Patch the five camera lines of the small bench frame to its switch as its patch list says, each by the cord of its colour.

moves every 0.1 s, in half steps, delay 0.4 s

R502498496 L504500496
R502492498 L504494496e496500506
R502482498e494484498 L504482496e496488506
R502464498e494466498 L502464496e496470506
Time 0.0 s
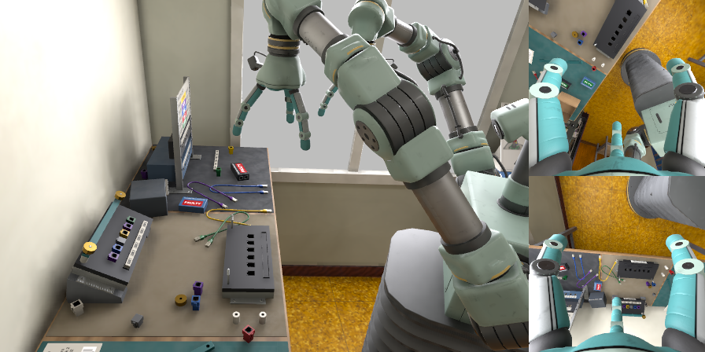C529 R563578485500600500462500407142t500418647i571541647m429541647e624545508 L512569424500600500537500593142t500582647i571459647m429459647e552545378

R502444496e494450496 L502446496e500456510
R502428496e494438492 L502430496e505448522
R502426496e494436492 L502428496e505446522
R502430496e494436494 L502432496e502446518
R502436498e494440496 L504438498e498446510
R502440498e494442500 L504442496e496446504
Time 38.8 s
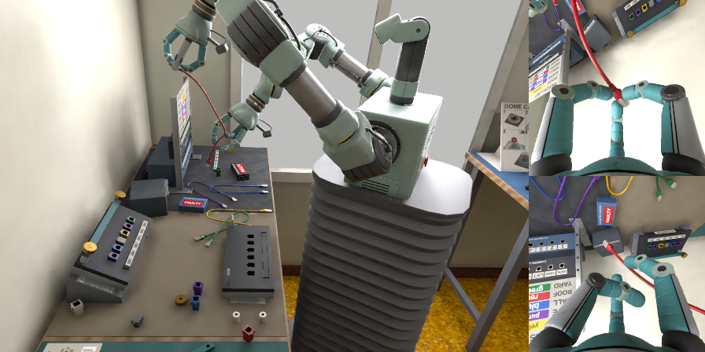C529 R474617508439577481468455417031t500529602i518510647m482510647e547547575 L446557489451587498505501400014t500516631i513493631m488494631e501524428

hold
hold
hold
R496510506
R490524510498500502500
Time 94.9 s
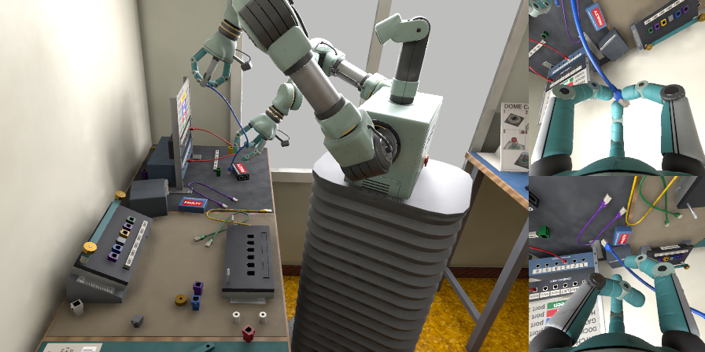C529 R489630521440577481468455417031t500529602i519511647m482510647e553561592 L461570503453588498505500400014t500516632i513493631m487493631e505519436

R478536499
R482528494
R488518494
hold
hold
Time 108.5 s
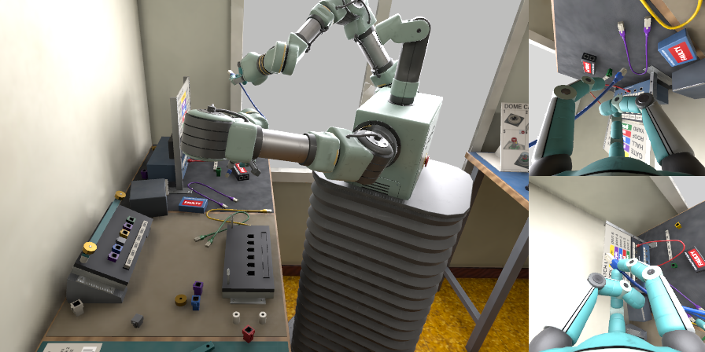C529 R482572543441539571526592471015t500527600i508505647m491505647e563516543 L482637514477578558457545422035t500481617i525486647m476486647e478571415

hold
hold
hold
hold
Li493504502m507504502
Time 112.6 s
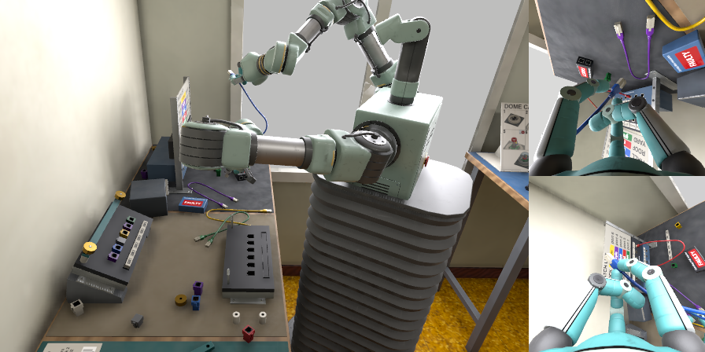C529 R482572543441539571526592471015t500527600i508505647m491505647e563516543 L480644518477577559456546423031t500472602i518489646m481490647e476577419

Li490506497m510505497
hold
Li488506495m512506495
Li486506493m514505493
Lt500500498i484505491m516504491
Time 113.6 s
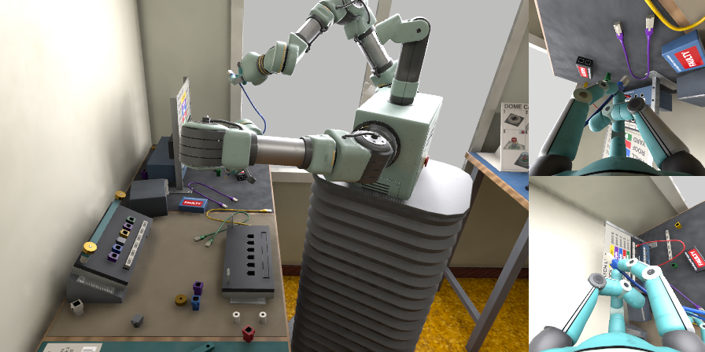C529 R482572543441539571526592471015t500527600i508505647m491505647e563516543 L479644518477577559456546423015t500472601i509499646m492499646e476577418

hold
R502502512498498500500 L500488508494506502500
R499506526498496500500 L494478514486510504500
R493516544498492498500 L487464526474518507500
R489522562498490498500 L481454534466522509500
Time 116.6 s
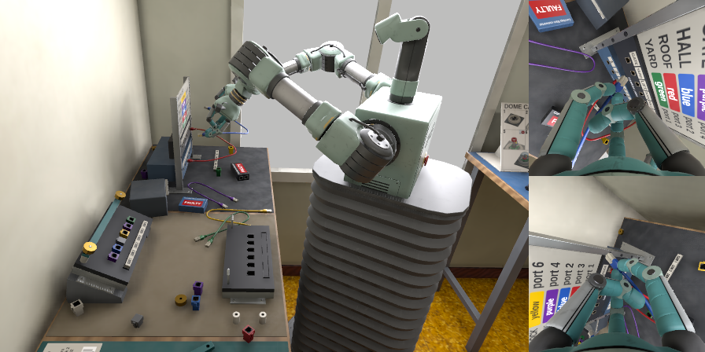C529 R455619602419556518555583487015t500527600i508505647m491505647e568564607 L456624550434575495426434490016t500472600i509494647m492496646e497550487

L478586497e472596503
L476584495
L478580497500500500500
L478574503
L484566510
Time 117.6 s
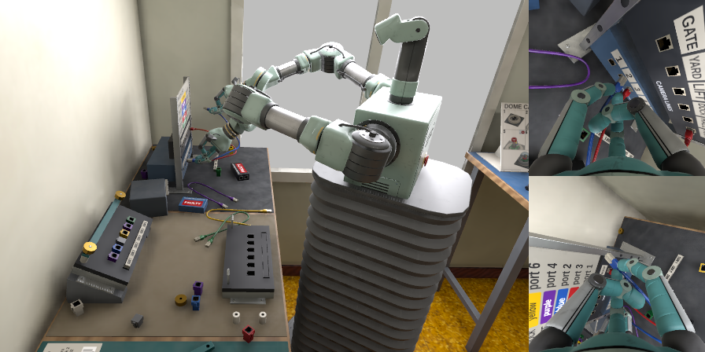C529 R454620602419556517555583488015t500527600i508505647m491505647e568565607 L446653554426567496433426501016t500472600i509494647m492496646e492579494

hold
hold
hold
hold
R502498494
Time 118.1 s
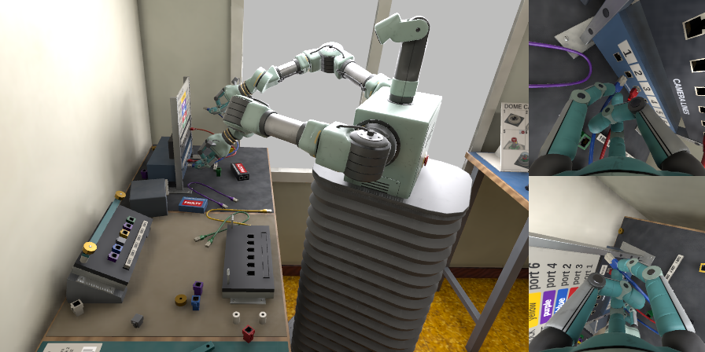C529 R454620602419556517555583488015t500528600i508505647m491505647e568565607 L446658555426567496433426501016t500472600i509494647m492496646e491586494

R500498492500500498500 L500496494
hold
hold
hold
hold
L500496496492506498500
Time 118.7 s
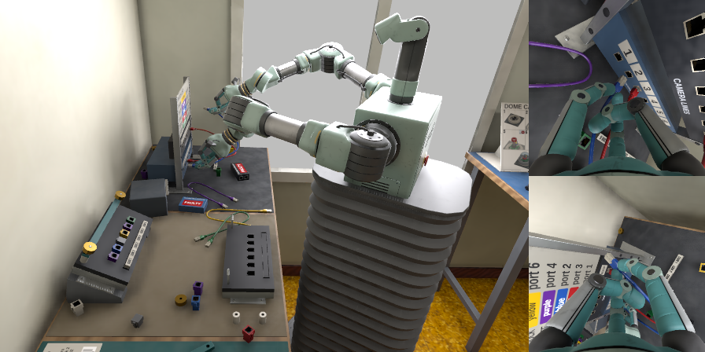C529 R454620602419556517555583487015t500527600i508505647m491505647e568565607 L446658555426567496433426501016t500472600i509494647m492496646e491587494

L498494496484512498500
L496492496480516498500
L494492496482516498500
L494494496486512498500
hold
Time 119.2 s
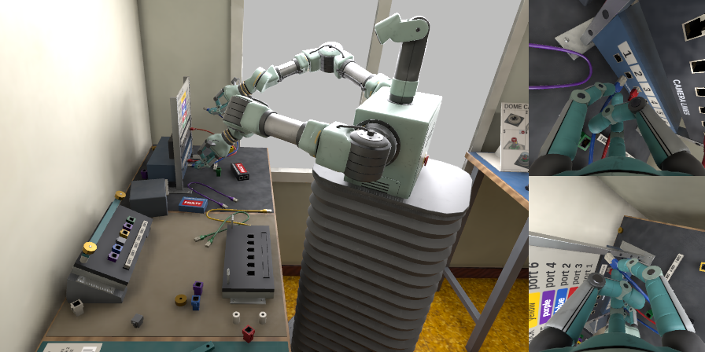C529 R454620602420557517555582487015t500528600i508505647m491505647e568565606 L446658555426567496433426503016t500472600i509494647m492496646e491586494

L500496496
hold
hold
hold
L498496498
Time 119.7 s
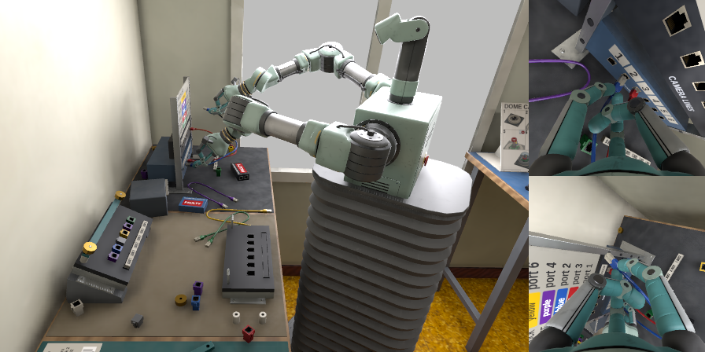C529 R454620602420557517555582487015t500527600i508505647m491505647e568565606 L444657555427568495432428516016t500472600i509494647m492496646e491586494

L496496498500502502500
L492498496
L492498496
hold
hold
hold
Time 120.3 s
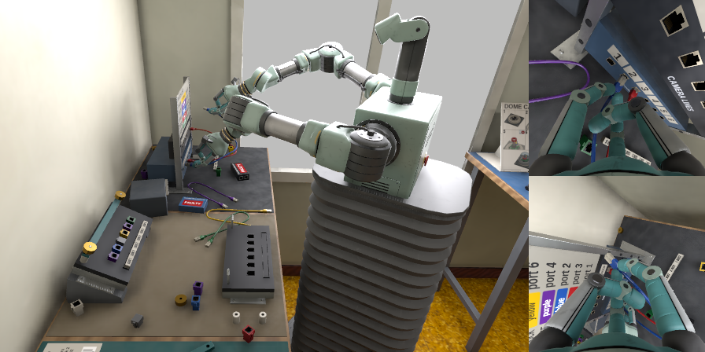C529 R454620602420557517555582487015t500528600i508505647m491505647e568565606 L444657555426567495433428517016t500472600i509494647m492496646e491586494

L494494494
L490494494
L490494494500502500500
hold
hold
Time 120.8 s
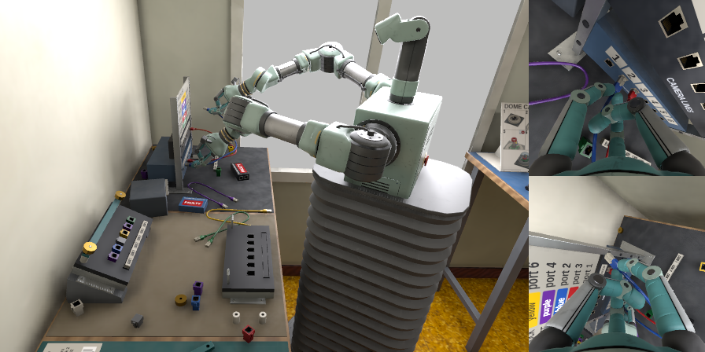C529 R454620602420557517555582487015t500527600i508505647m491505647e568565606 L443657555426567495433428517016t500472600i509493647m492496646e491587494

Lt500500502m516502492
Li483505491
Lt500500499
Li484505491
hold
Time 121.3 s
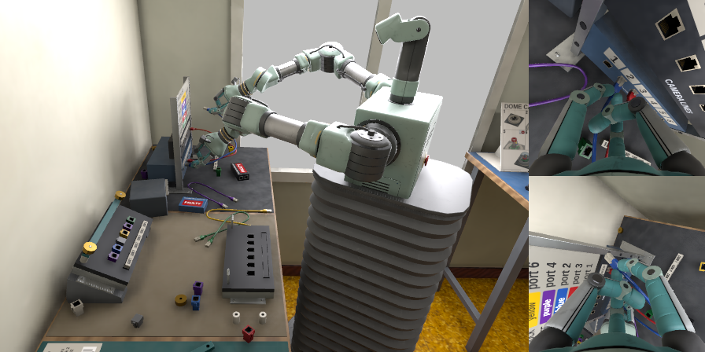C529 R454620602420557517555582487015t500528600i508505647m491505647e568565606 L442657555426568496433428518017t500472600i508492647m491495647e491587493

L492494490500504502500
L488490488500506500500
L486490488498508500500
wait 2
L492496492500500502500
hold
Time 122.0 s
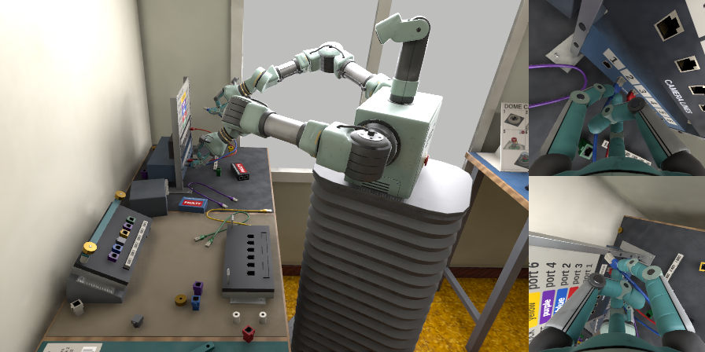C529 R454620602420557517555582487015t500528600i508505647m491505647e567565606 L442657555426568497433428519018t500472600i507491647m490494647e490586492

hold
hold
L484496490
L480494490500500504500
L478494489
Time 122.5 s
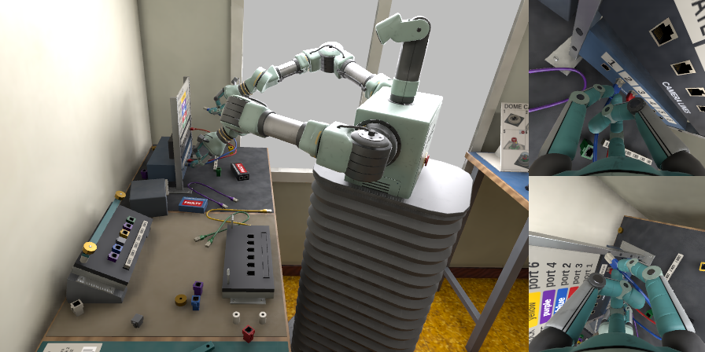C529 R454620602420557517555582487015t500527600i508505647m491505647e567565606 L442656554427568498433429521019t500472600i507490647m490494647e489586491

hold
hold
hold
L478496489500500504500
L472496489
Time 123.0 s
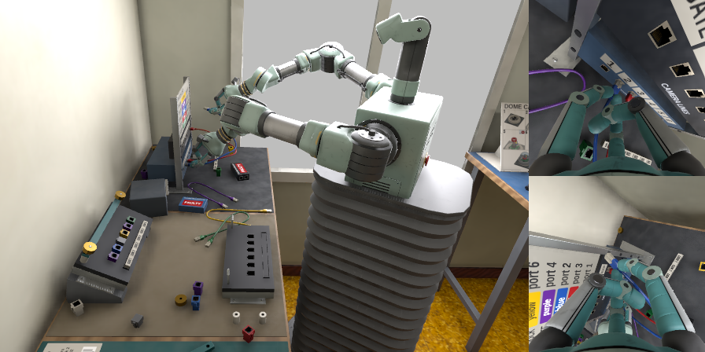C529 R455620602419557517555582487015t500528600i508505647m491505647e567565606 L441656554427568499434428521020t500472599i506489647m489492647e489586491

hold
L474496489498500504500
hold
hold
hold
Lt500500501m513505494
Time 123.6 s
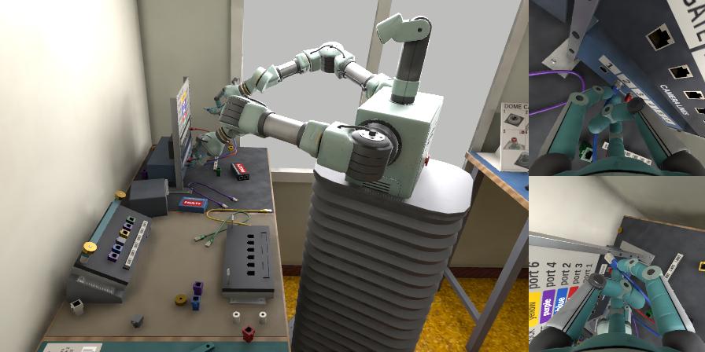C529 R455620602419557517555582487015t500527600i508505647m491505647e567565606 L440656554427568500434428522022t500472600i505487646m489491648e489586490

Lt500500502i489508494
L480494486500500504500
L478492487500504502500
L476492487
L478492487
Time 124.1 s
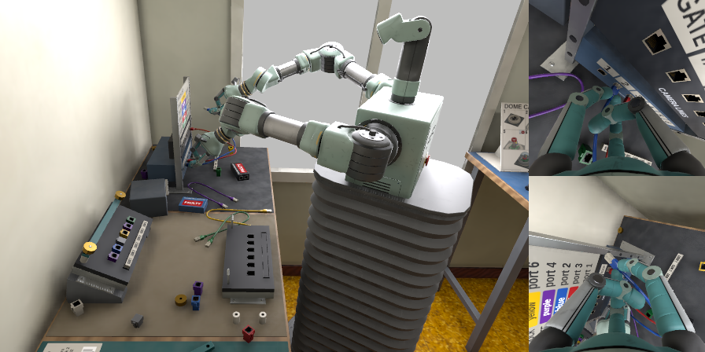C529 R454620602420557517555582487015t500528600i508505647m491505647e567565606 L439656554426568500434428523022t500472600i505487646m488491648e488586490

hold
hold
hold
L488496490
L494498492
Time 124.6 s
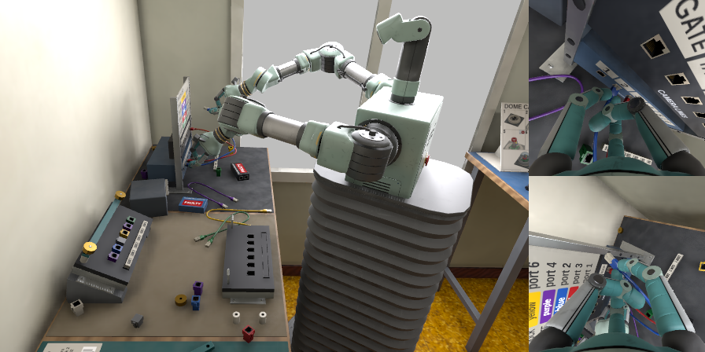C529 R455620602419557517555582487015t500527600i508505647m491505647e567565606 L439656554427568502434429524025t500472602i504485646m487489648e487586488

L502500494
L508500496
L512502498
L516500498
Lt500500501
Lt500500499m512502495
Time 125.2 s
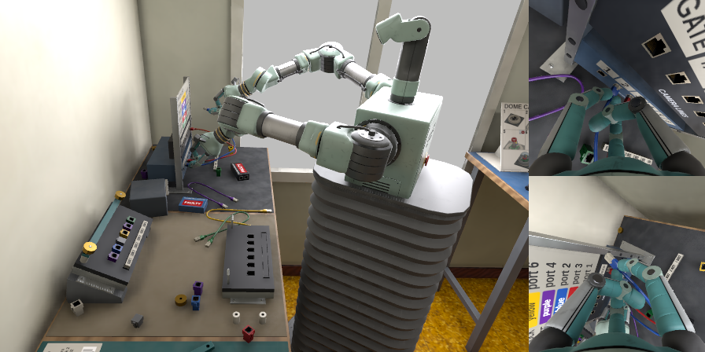C529 R454620602420557517555582487015t500528600i508505647m491505647e567565606 L439656554427568502434428524023t500472601i504487646m487490648e488586488

hold
L508496498i488504494
Lm511501496
Lt500500501i489505494
Li505497500m493496500
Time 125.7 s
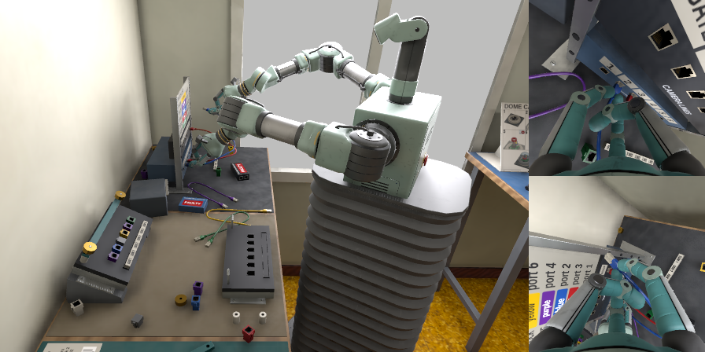C529 R454620602420557517555582487015t500527600i508505647m491505647e567565606 L440657554426567501435428524019t500472601i505491646m488495647e488586489

Lt500500502i507495500
Lm494495499
Lt500500498i507496499m494495499
Li507499500m498497500
Li506501501m499499501
Li504502501m500500501
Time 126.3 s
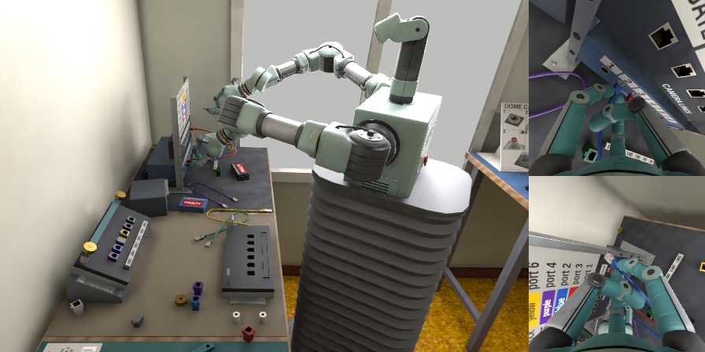C529 R454620602420557517555582487015t500528600i508505647m491505647e568565606 L441657554426567501435428524023t500472602i508490646m484493647e488586489

Lm501500500
Lt500500501
hold
Lt500500502
hold
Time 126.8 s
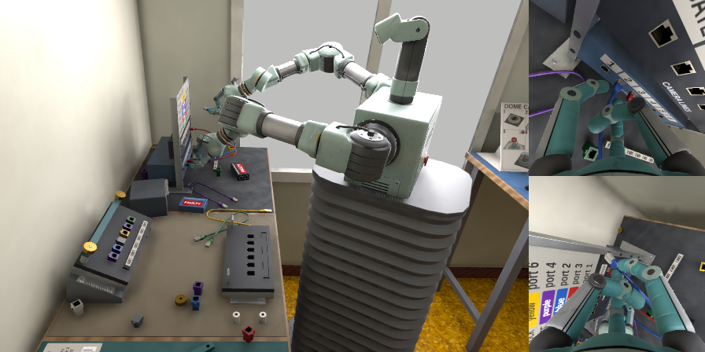C529 R454620602420557517555582487015t500527600i508505647m491505647e568565606 L441657554426567501435428524031t500472600i518489647m482490647e488586490

hold
R504500490502496498500 L516486496
R506502480502494496500 L530472495
R507504468500488490500 L550452495
R509506456500486488500 L564438492
R511508446500480482500e484486482 L580430486502502500500e510430500
R512514436500478480500e482496484 L589426478504504498500
R510518430499474478500 L597426458506508498500
R506522428499474478500 L603426440508512496500
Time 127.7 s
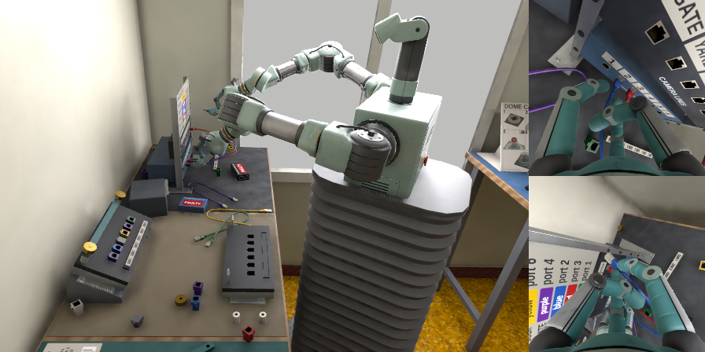C529 R455621600420558516557581489015t500527600i508505647m491505647e567564606 L445654554426567501435428524031t500472602i518489647m482490646e488583489

R498528432499474478500 L606428423510516494500
R489534440500478482500 L606430417512518492500
R477540455500484486500 L608430415514518492500
R465540473 L608432417512516492500
R460538485 L602436424512516492500
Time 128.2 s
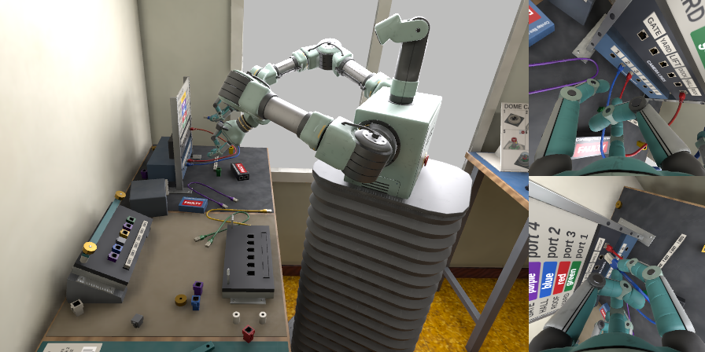C529 R456624589427568504568573498015t500528600i508505647m491505647e565562603 L461641550426567506436428524031t500472602i518489647m482490646e489566486

R458530493 L592442430510514494500
R464522495 L575454442508512494500
R470510497 L555464457506508496500
R482502496 L533478475
hold
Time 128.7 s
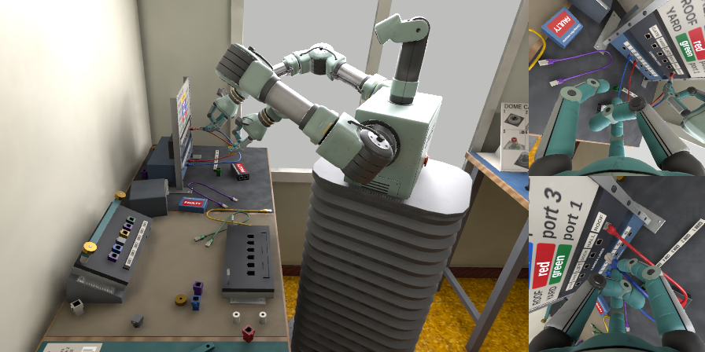C529 R452632581433574497574567505015t500527600i508505647m491505647e557566598 L482628535431570520435428526031t500472602i518489647m482490646e490549474

L508494496
hold
hold
hold
hold
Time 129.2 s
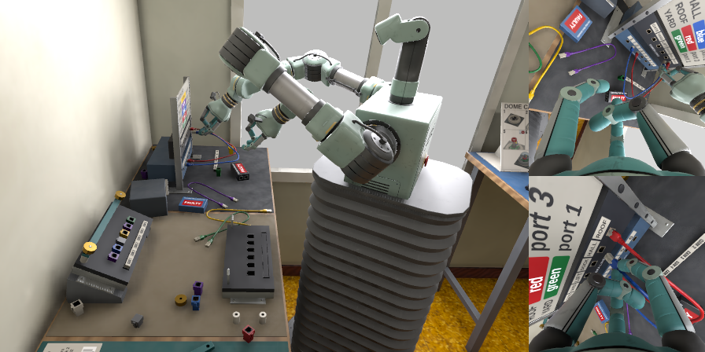C529 R446635580433574497574567505015t500528600i508505647m491505647e552571595 L492621527434570527435429527031t500472602i518489647m482490646e493540468

hold
R502496500
R502494500
hold
R504496498
hold
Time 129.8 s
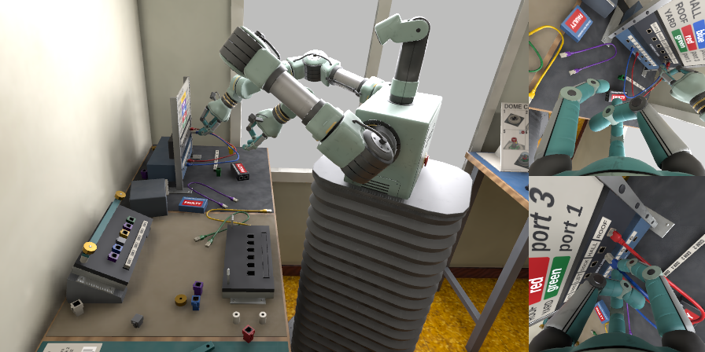C529 R446635580433574497574567505015t500527600i508505647m491505647e552571595 L492621527434571527435429527031t500472602i518489647m482490646e493540468

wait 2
R498496496502500502500
R492496496502502502500
R488496494
R488498496
R492498496
